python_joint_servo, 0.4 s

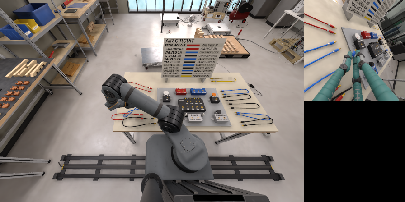R joints -30 -36 63 100 -74 82 -128, 484 206 110, 47 -72 -51, 27 -43 86, 15. Torso joints 828. Base. Head 0 57. Camera 10 169 816, 54 0 -84, 0 -100 0
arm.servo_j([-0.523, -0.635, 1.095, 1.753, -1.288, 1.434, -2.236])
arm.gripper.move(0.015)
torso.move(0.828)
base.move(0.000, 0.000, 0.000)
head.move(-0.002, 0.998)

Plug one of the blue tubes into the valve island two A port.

arm.servo_j([-0.534, -0.620, 0.936, 1.818, -1.297, 1.522, -2.347])
arm.gripper.move(0.000)
